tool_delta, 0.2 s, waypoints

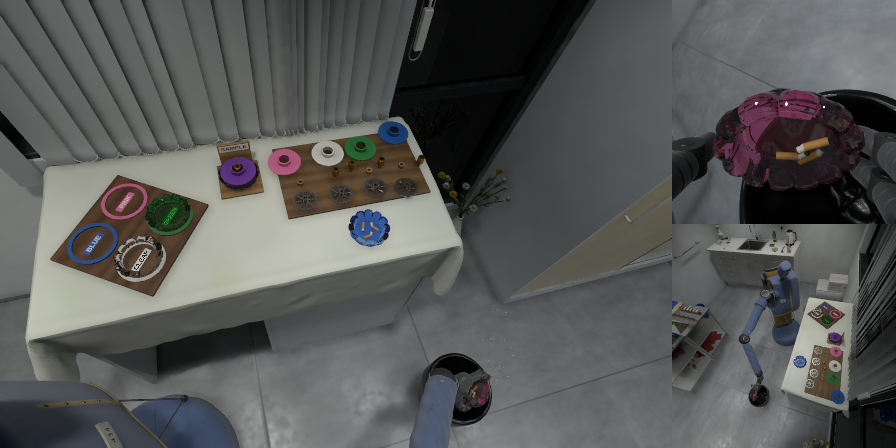R 641 1545 207, 73 68 -1, -54 57 -62, 115, tips 0 -68 178, 15 67 178, -15 72 179. Base. Camera 1908, 6 86 51, 100 -7 0

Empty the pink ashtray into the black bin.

R488500495519519473485t500515501i500485501m500489501 B500500500
